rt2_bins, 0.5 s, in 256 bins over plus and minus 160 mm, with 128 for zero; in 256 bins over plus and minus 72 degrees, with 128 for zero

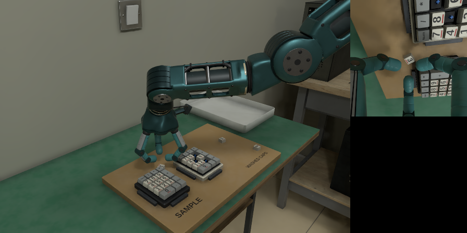R 597 56 912, 0 0 -100, -44 90 0, 27, tips 0 -22 137, 19 11 137, -19 11 137. Base. Camera 362 683 1350, 27 -86 -43, -95 -30 0

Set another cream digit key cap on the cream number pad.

0 128 129 112 128 128 128 207 128 128 128 128 128 128 128 128 128 128 128 128
